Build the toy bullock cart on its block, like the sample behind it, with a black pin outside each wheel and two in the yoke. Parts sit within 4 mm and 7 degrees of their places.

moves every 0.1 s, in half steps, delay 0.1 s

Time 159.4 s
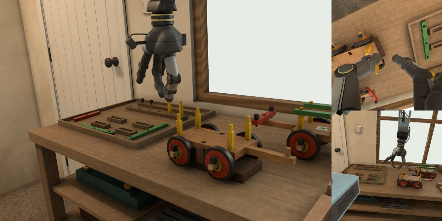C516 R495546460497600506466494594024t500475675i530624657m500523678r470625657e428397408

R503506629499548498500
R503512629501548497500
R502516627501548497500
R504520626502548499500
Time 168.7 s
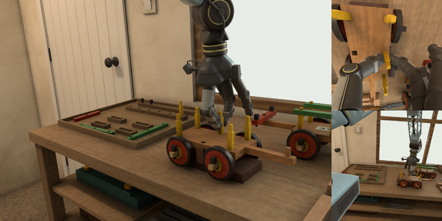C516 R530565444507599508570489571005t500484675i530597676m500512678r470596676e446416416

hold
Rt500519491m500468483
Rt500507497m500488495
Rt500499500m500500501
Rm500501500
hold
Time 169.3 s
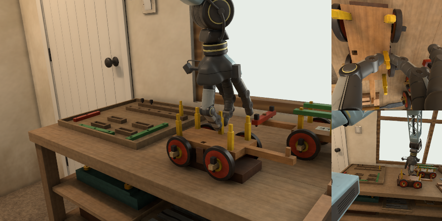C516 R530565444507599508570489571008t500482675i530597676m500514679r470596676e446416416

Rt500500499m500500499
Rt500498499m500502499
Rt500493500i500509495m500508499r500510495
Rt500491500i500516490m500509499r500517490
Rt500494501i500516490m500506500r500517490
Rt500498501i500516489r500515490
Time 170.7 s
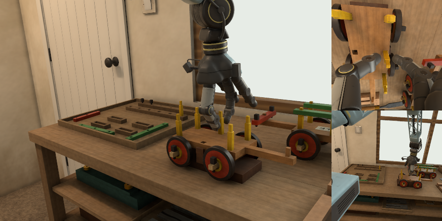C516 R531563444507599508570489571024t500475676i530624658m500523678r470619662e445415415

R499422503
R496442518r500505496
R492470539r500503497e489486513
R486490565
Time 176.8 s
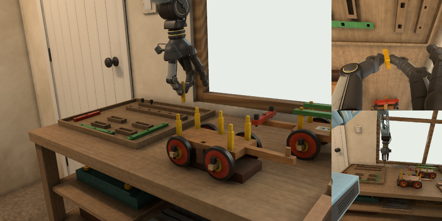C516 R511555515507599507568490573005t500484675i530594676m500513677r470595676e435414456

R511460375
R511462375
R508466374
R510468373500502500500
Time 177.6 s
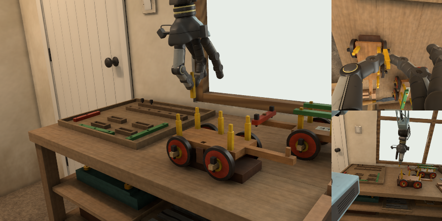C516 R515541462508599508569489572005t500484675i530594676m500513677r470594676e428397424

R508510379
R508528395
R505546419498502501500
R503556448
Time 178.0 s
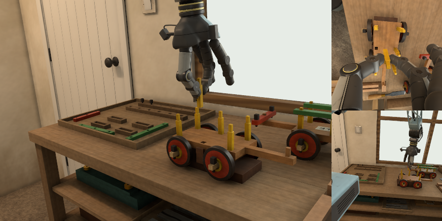C516 R517543437508599508569489572005t500484675i530594676m500513677r470594676e429397410

R502554474
R501544490
R501526497
R498512501
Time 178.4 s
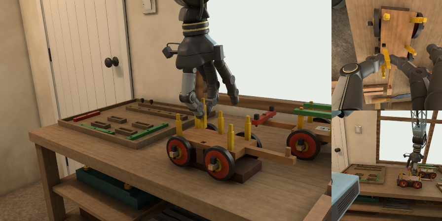C516 R517553430507599507569490571005t500484675i530594676m500513677r470594676e434402407

hold
hold
hold
R498512501502500499500
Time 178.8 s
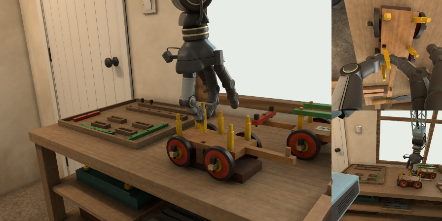C516 R517555430507599507569490571005t500484675i530594676m500513677r470594676e435402408

R497524502
R497532502502500499500
R498530501502500499500
R498524501
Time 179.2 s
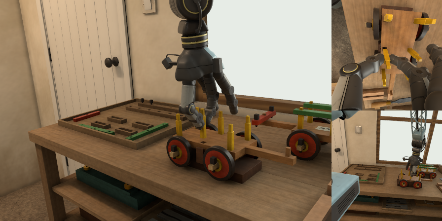C516 R517560430508599508569489571005t500484675i530594676m500513677r470594676e436404407

R500518500
R500518500
R500518500
R500524500
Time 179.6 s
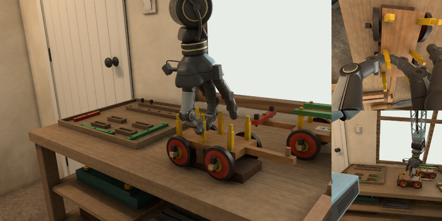C516 R517563430508599508569488571005t500485674i530594676m500513677r470594676e438406407

R500524500
R498516501
hold
R498504501
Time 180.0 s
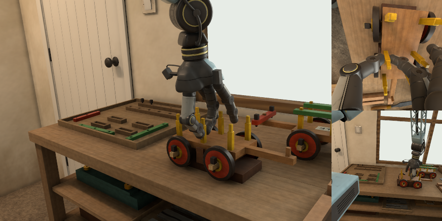C516 R517566430508599508569488571005t500485674i530594676m500513677r470594676e440408407

R498496501
hold
hold
hold
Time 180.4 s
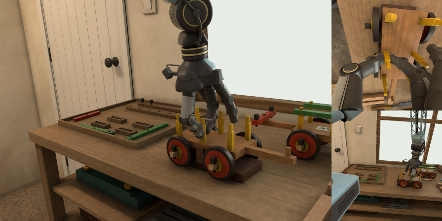C516 R517565430508599508569488571005t500485674i530594676m500513677r470594676e439408407

hold
Rt500519491m500469483
Rt500507498m500489496
Rt500499500m500500501
Rm500501500
Rt500500499
Rt500500499m500500499
Rt500498499i500502499m500502499r500502499
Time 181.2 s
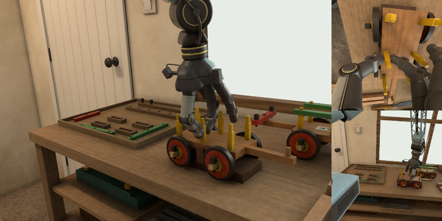C516 R517565430508599508569488571010t500482675i530594676m500516678r470594676e439408407

Rt500493500i500511495m500507499r500511494
Rt500491501i500520489m500508500r500519489
Rt500494501m500505500r500520488
Rt500498501i500515490m500502501r500518488
Ri500511492r500511492
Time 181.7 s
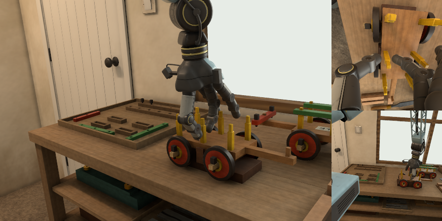C516 R517565430508599508569488571024t500475675i530611667m500522678r470611667e439408407

Ri500510493r500507494
Ri500506495r500504496
hold
R500496500i500501498
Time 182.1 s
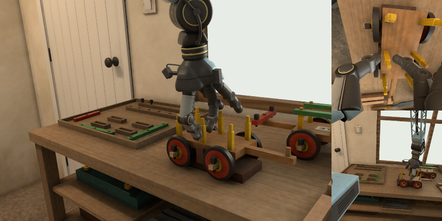C516 R517565430508599508569488571025t500475676i530624658m500523678r470623658e439408407

R500474500i500504496
R500450500
R500428500i500505496
R498424501i500505496
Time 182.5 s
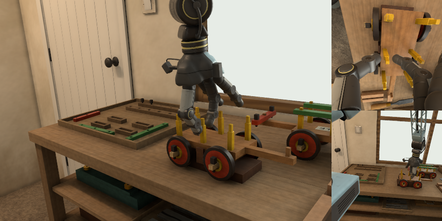C516 R517560430508599508569488571024t500475676i530621660m500523678r470624657e437405407

R497440504i500503497
R496466505
R497486504i500501499
Ri500503497
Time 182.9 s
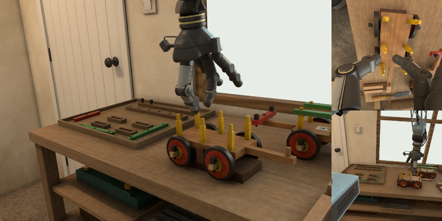C516 R516548431508599508569488571024t500475676i530623659m500523678r470624657e430398407

hold
hold
Rt500497502m500503501
Rt500481506m500519505
Rt500456506m500543505
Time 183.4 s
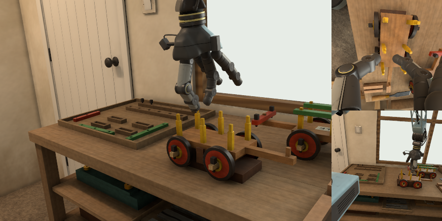C516 R516547431508599508569488571028t500473677i530622659m500525679r470624657e430398407

Rt500440499m500557499
Rt500450494m500548494
Rt500468493m500528494
Rt500486496
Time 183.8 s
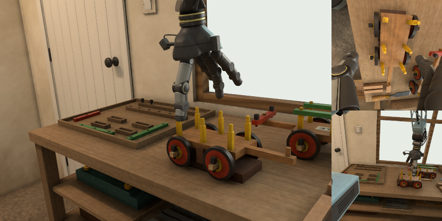C516 R516547431508599508569488571144t500417679i530622659m500584680r470624657e430398407

Rt500494498
hold
R497494506t500502499i500503498m500497500
R491486517t500506499m500493500
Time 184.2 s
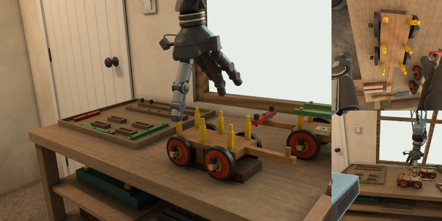C516 R516547431508599508569488571152t500408677i530622659m500590678r470624657e430398407

R481486536t500509500m500491500
R470498558t500510499m500490499
R463510578500510500500t500510499m500490499
R456520586499528503500t500508500m500490500
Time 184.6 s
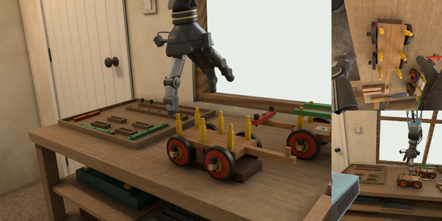C516 R512546440508599508570488571135t500419676i530624657m500578678r470624657e428396411

R453524588499544503500t500507500m500490500
R455526584500554504500t500506500m500489500
R460526577499558503500t500507500m500489500
R464528571497558504500t500507500m500489500
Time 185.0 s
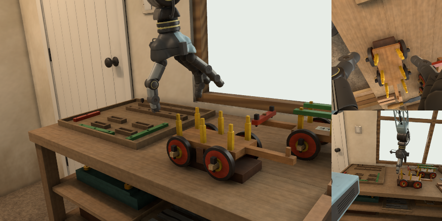C516 R502551457508599506589490544114t500427676i530625657m500565678r470624657e425395427

R464528571499558503500t500508499m500489500
R465528570498560501500t500508499m500488500
R464530568498562501500t500509499m500488497e481516589
R464532571497560499500t500509500m500488492
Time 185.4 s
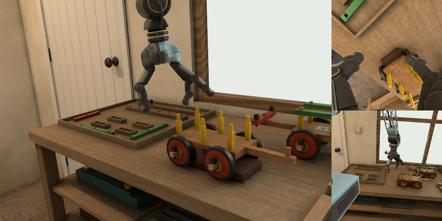C516 R495557472508600501600492502091t500436676i530625657m500551678r470624657e422397446

R465536570497560499500t500509500m500489487
R464540571499562498500t500510500m500490485
R461544574499564498500t500510499m500491490
R459552575498558497500t500510495m500491495
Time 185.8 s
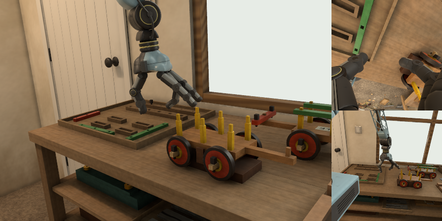C516 R487565486508600497590492458065t500446676i530625657m500535663r470624657e417402466

R460560577498550497500t500511490m500490499
R467562564499532498500t500511486m500495500
R478560547t500510487m500495500
R487552526t500510491m500495500
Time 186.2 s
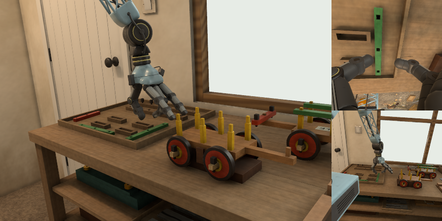C516 R480577501507599493573490433042t500461664i530625657m500526660r470624657e412412485

R492542511t500508496m500496500
R497524504t500506499
Rt500505501
Rt500506501
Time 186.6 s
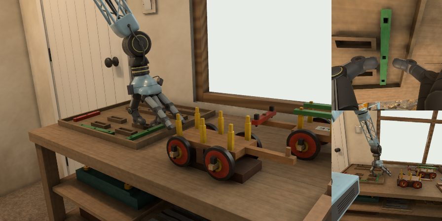C516 R479585504508599493573490433028t500470657i530625657m500522660r470624657e414419490

R499500498
Rt500500499m500498499
Rt500502499i500497503m500494498r500498503
R500500500t500501500i500501500m500500501r500501500
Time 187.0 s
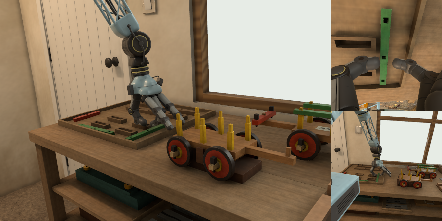C516 R479585503508599493574490433023t500474658i530625657m500521660r470624657e414419490

R497510499m500502501
R495524498t500501500i500501499
R495532498t500501500
R500528500
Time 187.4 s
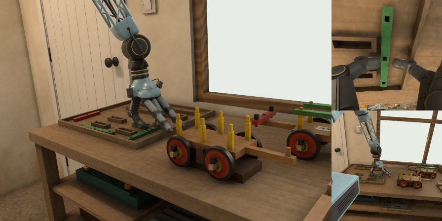C516 R478588503507599493574490433023t500475658i530624658m500521660r470625657e415420490

R500518500i500502498
hold
hold
R499502498499500498500i500502498m500499500
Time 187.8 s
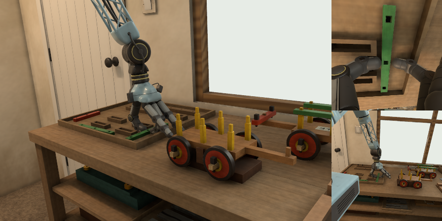C516 R478591503508600493574490433022t500476657i530623659m500522660r470625657e416423491

Rt500503501m500495500
Rt500504501
Rt500504501m500495500
Rt500499500m500499499
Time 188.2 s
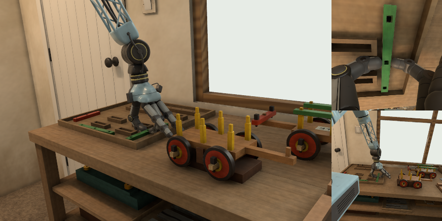C516 R478591503508599493573489433016t500479657i530622659m500518661r470625657e416423491

Rt500502499i500501499m500493496r500498502
Rt500505497i500497503m500488493r500494505
Rt500508496i500493506m500485492r500492507
Ri500491507m500487493r500492506
Rt500509496i500491506m500486494r500492506
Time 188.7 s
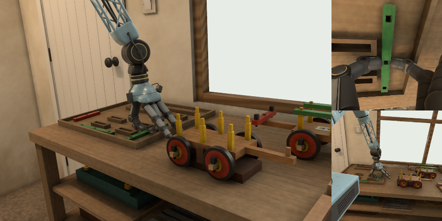C516 R478591503508599493573489433013t500479657i530619662m500516659r470620661e416423492

Ri500493505r500492506
Ri500493504r500492505
Ri500492505r500492505
Rr500493504
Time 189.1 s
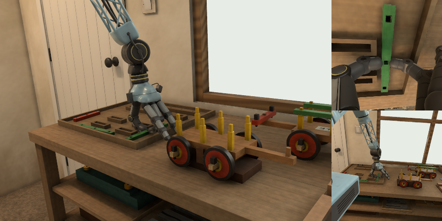C516 R478591503508599493573489433013t500479657i530609669m500515659r470610668e416423492

Ri500494503r500492504
hold
R500492500i500497501r500494503
R500476500i500496502r500494503
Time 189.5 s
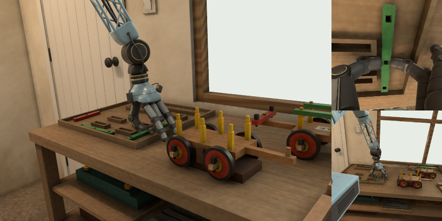C516 R478591503508599493573489433013t500479657i530600674m500515659r470601673e416423492

R500462500
R502452499t500511495i500496502m500486493
R504442495501494502500
R506430490499482503500
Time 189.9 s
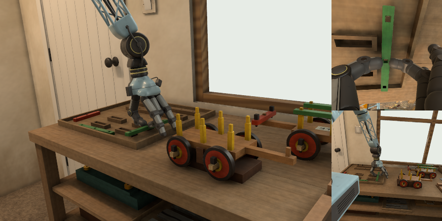C516 R478584503508599493573489433012t500480657i530597676m500515660r470595676e413418490

R517418470499466503500
R532410446500454504500i500499500m500484491
R543416426498446505500
R551432415498442505500
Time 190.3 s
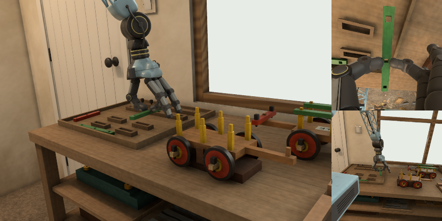C516 R481568497508600495586490451011t500481658i530595677m500515661r470595676e412406478

R551448415500442504500
R553458414500444504500
R553466411500446504500
R553474414500446504500
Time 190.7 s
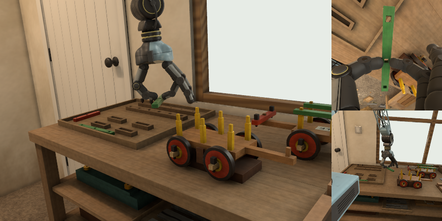C516 R492556480507600498599493490011t500481658i530594676m500515661r470595676e418398457

R554480413501446502500
R555482410501446502500
R555488405501446502500
R558492406503446501500
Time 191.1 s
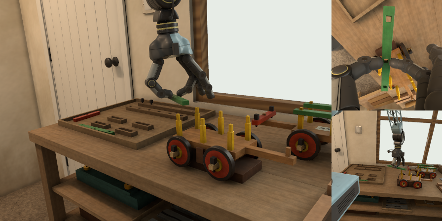C516 R503551461505600500595495530011t500481658i530594676m500515661r470595676e425397439

R557498404503450501500
R554502408502454499500
R545510425502464499500
R535516444502476499500
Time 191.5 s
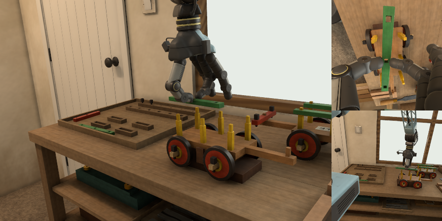C516 R515550442504600503578495562011t500481658i530594676m500515661r470595676e432400420

R521524468500488500500
R510526485
R501516497
R497504499499502498500
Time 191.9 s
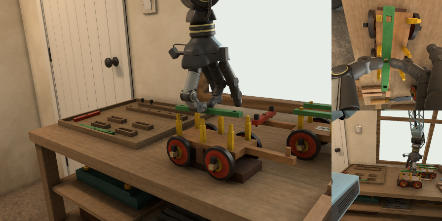C516 R520555434503600504570495571011t500481658i530594676m500515661r470595676e437405414

hold
R500500500
R502500499501500502500
R502498499505500504500
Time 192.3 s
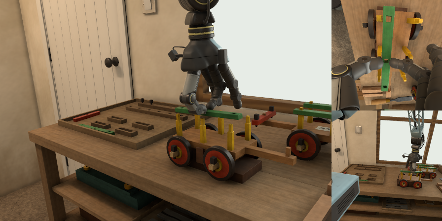C516 R520555433504600504571494570011t500481658i530594676m500515661r470595676e437405414

R499496498506500506500
R495498496505500504500
R494500497
R492502493
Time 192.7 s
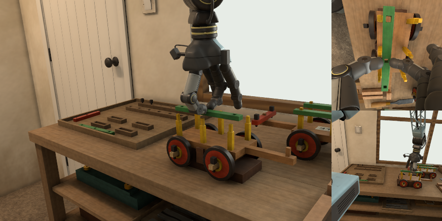C516 R520555433501600507571495570011t500481658i530594676m500515661r470595676e438406411

R491502491
R492502490
R493500492
R495502496
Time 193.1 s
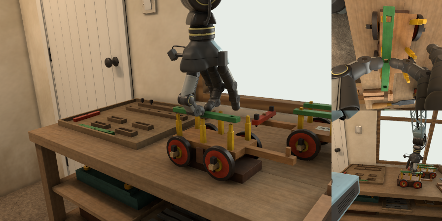C516 R518555431501600507571494570011t500481658i530594676m500515661r470595676e437405410

R495506498
R497510499
R499510498
R499510498
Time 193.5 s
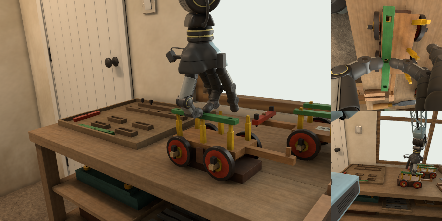C516 R517557431501600507571494570011t500481658i530594676m500515661r470595676e437405409

R498512501
R500514500
R500512500
R500510500
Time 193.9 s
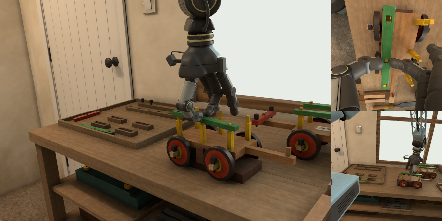C516 R517559431501600507571495570011t500481658i530594676m500515661r470595676e438406410

R500508500
R500504500
hold
hold
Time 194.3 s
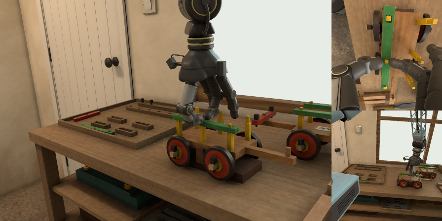C516 R517561430501600507571494570011t500481658i530594676m500515661r470595676e439407410

Rt500506497m500490495
Rt500502499m500497499
Rt500499500m500501500
hold
Rt500498500m500502500
Rt500497500i500510495m500504500r500510495
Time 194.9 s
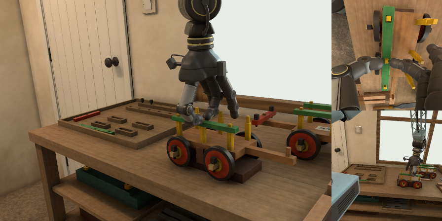C516 R517561430501600507571494570012t500480658i530594676m500516661r470595676e439407410

Rt500494500i500517491m500507499r500517491
Rt500496500i500517490r500522486
Ri500516489
Ri500514490m500501500r500512490
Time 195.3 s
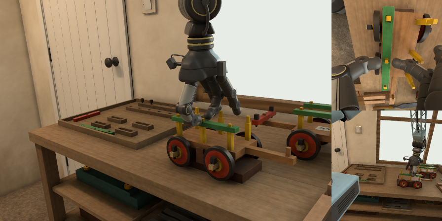C516 R517561430501600507571494570022t500476658i530609669m500522660r470611668e439407410

Ri500510492r500508494
Ri500506495r500506495
Ri500502498
Ri500505496
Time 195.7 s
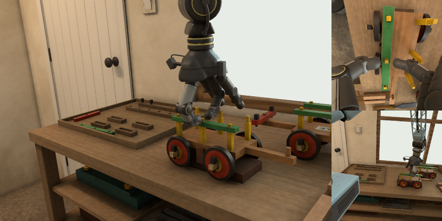C516 R517561430501600507571494570024t500475658i530621661m500523660r470625657e439407410

Rr500504497
R500496500i500503497r500503497
R500482500r500503497
R500468500
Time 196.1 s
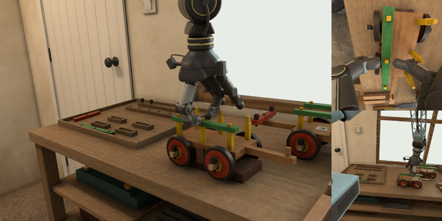C516 R517560430501600507571494570024t500475658i530625657m500523660r470624658e439407410

R498456501
R494456506m500499500
R483462523t500502499i500498502m500496498r500498502
R468474545t500501500i500500501m500499500r500501500
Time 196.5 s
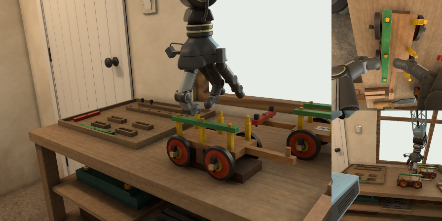C516 R517552431501600507571494570024t500475658i530625657m500523660r470625657e435403410

R449486569500498500500
R436496586
R426502601500498500500e473476550
R421508608498498501500i500501499e474480556
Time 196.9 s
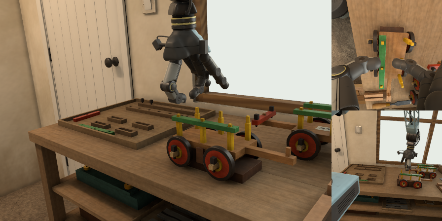C516 R507549444501600507571494571022t500476658i530624658m500521660r470625657e429397416

R419512609
R420514611500498500500i500502498
R421516608499496498500
R421518608
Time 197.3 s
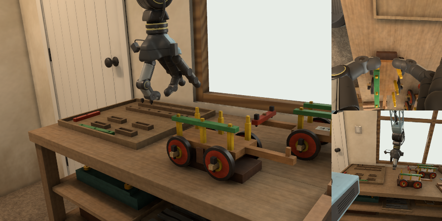C516 R490551466501600506570495571022t500476658i530623659m500521660r470624658e424393429

R421520608500498500500
R421520608500496500500
R420520606
R419522609
